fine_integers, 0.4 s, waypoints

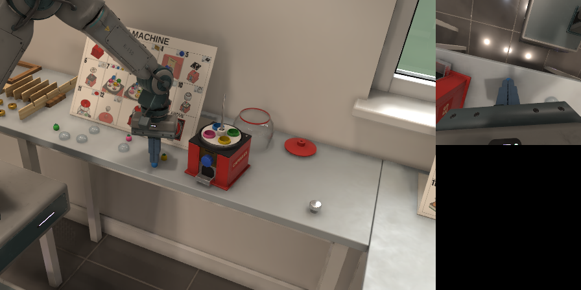R 303 404 30, 3 -8 -100, -95 -32 0, 0. Base. Camera 780 -419 718, -29 78 -56, 92 39 7
30301,40357,3039,25118,-18042,1067,16,0,0,0

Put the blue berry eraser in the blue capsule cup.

35584,45618,14637,26667,-15808,1133,0,14,0,4
